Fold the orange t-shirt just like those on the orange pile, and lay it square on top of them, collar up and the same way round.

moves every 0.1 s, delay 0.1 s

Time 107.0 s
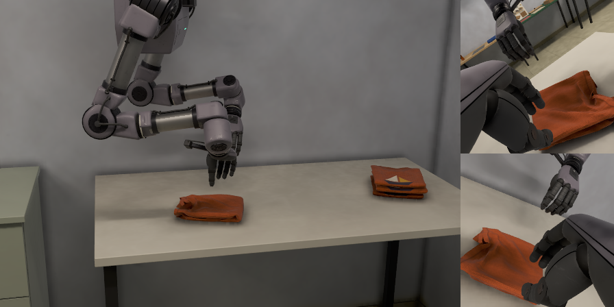C516 R486643665490597522520481596030t515524624i522569625m505570625r487570622l467571609e411594642 L492643728486597481497519598030t515476625i522431625m505431625r487430622l467430609e422595758

R495511509505502496500t500509500i499492500m500492500r501491500l502492500 L494511492494499497500i499508500m500508500r501509500l502508500
R496512510506502495500t500505500i499493500m500490500r500495500l501495500 L494513492494498496500t500494500i500505500r501506500l501505500
R495514511506502494500t500504500i500495500m500495500r500495500l501495500 L493514490493498495500t500495500i500505500m500505500r501506500l501505500
R493515513507503493500t500504500i500496500m500496500r500496500l501496500 L491515489492498495500t500499500i500501500m500501500l501504500
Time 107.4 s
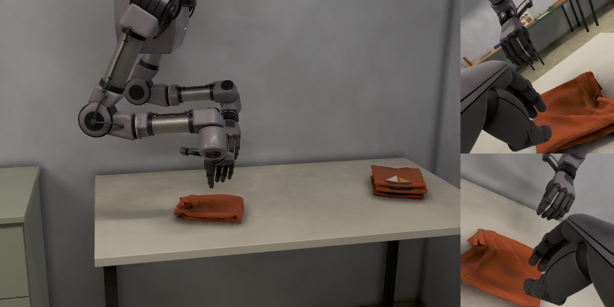C516 R485647669495596528521473594016t515531624i522562625m505562625r488562622l468564609e408592643 L490647724491596473496526596017t515470625i522437625m505438625r488438622l468436609e419594759

R492516514507503493500t501506498i500497499m500500499 L490516489492497494500t501493498i500505499m500502500
R492517514507503493500t500501500i500499500m500499500r500499500 L490517488492497494500t500498500i500502500l500501500
R491518515508503493500t500501500i500499500r500499500 L489518487491497494500t500496499i500502500m500501500l500501500
R491519516508503493500t500506499i500496499m500498500 L488519487491497494500t500492498i500504499m500502499
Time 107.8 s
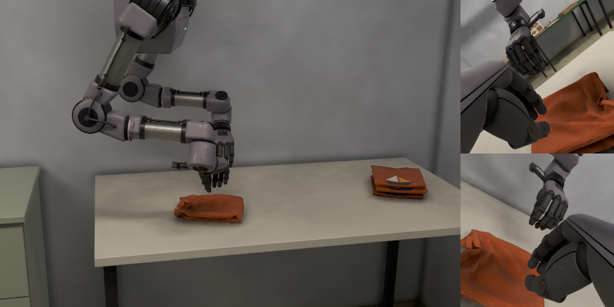C516 R483653675506592538521462590008t515536623i521559625m505559625r488559622l469560609e404590644 L487653719499593462495538593008t516464624i521441625m505440625r488441622l469440609e414592759

R490519516508503493500t500499500i500499500m500499500 L487519487491498495500t500499500i500501500m500501500
R491518515507502493500t500502500i500499500 L488517487492498495500t500503501
R491517515505501493500t500497501i500502501 L488517487494499494500i500498501
R490516514503500495500 L487517488496500495500
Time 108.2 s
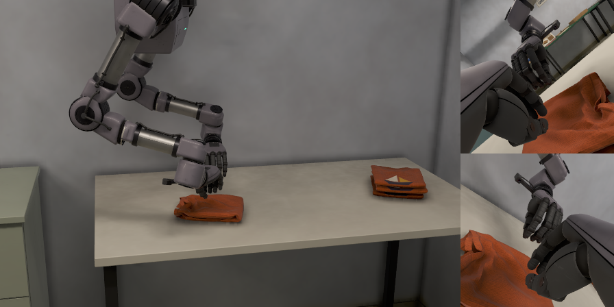C516 R479661682517586547520450584006t515536624i521557625m505558625r488558622l469560609e402589645 L482661713508587451496550587005t515462624i521443625m505441625r488441622l469441609e412590759

R488516514502500495500 L487516489497500496500t500501500
R490515512502500495500 L488514489497500496500
R491513511502500496500 L489513491498500496500
R492511509501499497500 L490511492498500497500
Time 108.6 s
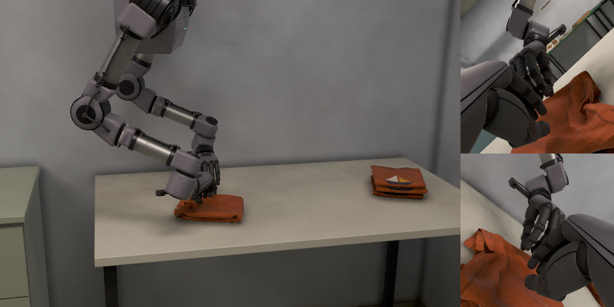C516 R475668688524583550516445582007t515536624i521558625m505558625r488558622l469560609e402589649 L477668708514583446499554584008t515465624i521442626m505441625r488441622l469441609e411590756

R491509506500499498500 L490509495499501498500
R490508504500500499500 L490507498
R489507503500500499500 L489507500500500499500
R489506502500500498500 L489506501500500498500
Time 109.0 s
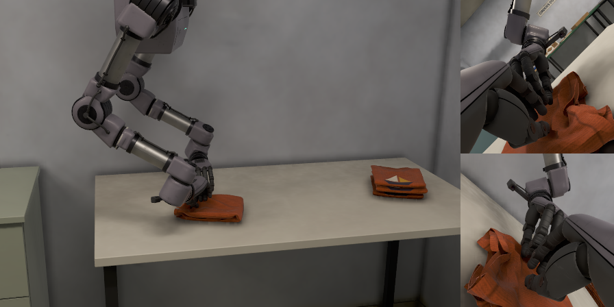C516 R471672691527582551514444582007t515536624i521558625m505558625r488558622l469560609e402589650 L472672705517582445501556583008t515465624i521442626m505441625r488441622l469441609e411590755

R489505501 L489506501500500498500
R489505500500500499500 L490504501
R489504500500500498500 L489503501500500498500
R488503499 L488503503500500498500
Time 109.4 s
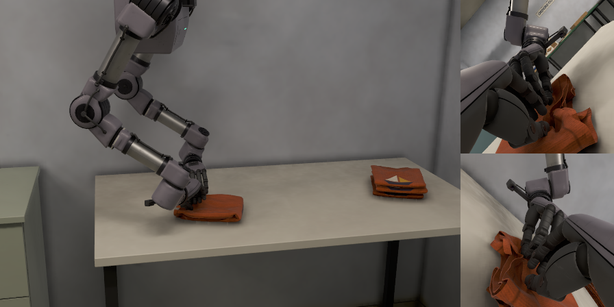C516 R467674692529581551512444582007t515536624i521558625m505558625r488558622l469560609e401588650 L468674706519581444502556583008t515465624i521442626m505441625r488441622l469441609e409589756

R487502499500500499500 L487503503500500498500
R488502499500500498500 L488502503
R488502498 L489502504500500498500
R488502498500500498500 L489502504
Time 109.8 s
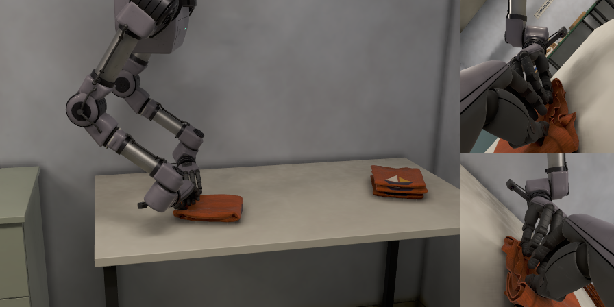C516 R462675691531580551511443582007t515536624i521558625m505558625r488558622l469560609e399587649 L463675707521580444504556583008t515465624i521442626m505441625r488441622l469441609e407587757

R488501498 L488502504499500498500
R488501498499500498500 L488501504
R488501498499500498500 L489501504500500498500
R488500498 L489500505
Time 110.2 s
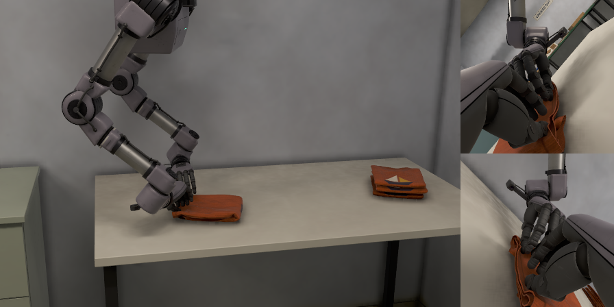C516 R457676691533580551509444582007t515536624i521558625m505558625r488558622l469560609e396585648 L458676709523579444506557582008t515465624i521442626m505441625r488441622l469441609e405586759

R490492493499500501500 L491492508502500500500
R491484490497501503500 L494484512504499502500
R495481488496502504500 L496480513505498504500
R499481488496503505500 L498480512505497505500
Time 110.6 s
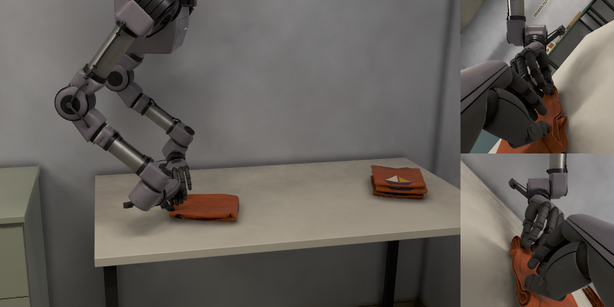C516 R453673688533581549510446583007t515536624i521558625m505558625r488558622l469560609e391581646 L455673712523581446505554584008t515465624i521442626m505441625r488441622l469441609e400582762

R503481487497504506500 L501481511504496505500
R504481487497504507500 L503481512504495506500
R505482488497505506500 L505482512504495506500
R506482488497505506500 L508483511504495505500
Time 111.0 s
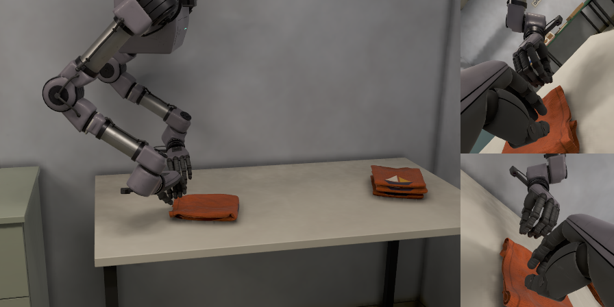C516 R453665682527586543519451585007t515536624i521558625m505558625r488558622l469560609e385575644 L454665718519586453496548588008t515465624i521442626m505441625r488441622l469441609e393575765

R507482487497505506500 L510483511504496505500
R508483487496505506500 L512483511504496506500
R510484488497504506500 L514483511504495506500
R512484487497504506500 L517483511504495506500
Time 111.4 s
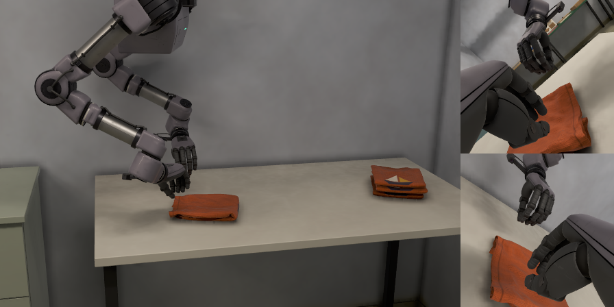C516 R455658677522590537530458586007t515536624i521558625m505558625r488558622l469560609e381570642 L458658723514590460487542590008t515465624i521442626m505441625r488441622l469441609e390572768

R515484486497505506500 L519484510504495505500
R516485488497505506500 L519486509504496505500
R510491493498503504500 L512491505503497503500
hold
